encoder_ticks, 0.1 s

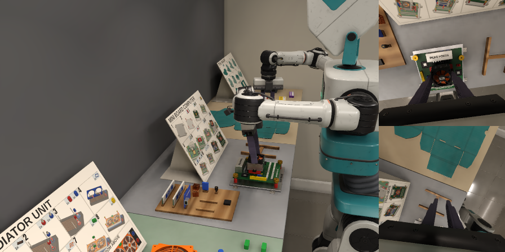R joints 97 71 -87 122 -83 97 128, 369 -310 169, 0 0 -100, -97 -23 0, 26. L joints 93 13 -99 96 102 -83 -99, 370 0 89, -17 0 -98, 1 -100 0, 59. Torso joints 397. Base. Camera 190 1304 722, 31 -88 -36, -95 -32 -3
3157,2860,1055,3433,1107,3152,3500,26,3108,2197,925,3137,3213,1102,923,59,397,0,0,2048

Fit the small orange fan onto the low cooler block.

3157,2858,1055,3429,1107,3153,3499,26,3098,2193,917,3131,3204,1108,923,49,396,0,0,2048
